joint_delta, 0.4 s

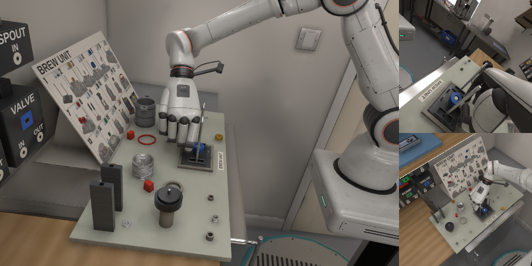R joints 8 33 90 9 93 -152, 583 54 897, -5 3 -100, -22 97 4, 0, tips 25 53 152, 25 84 156, 9 62 103, -14 57 92, -30 56 83. Torso joints 477. Base. Camera 497 716 1342, 7 -86 -51, -98 -15 12

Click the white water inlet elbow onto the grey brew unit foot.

R530465540591398655513t499489503i499506501m500500502r500500502l501500501 B500500500
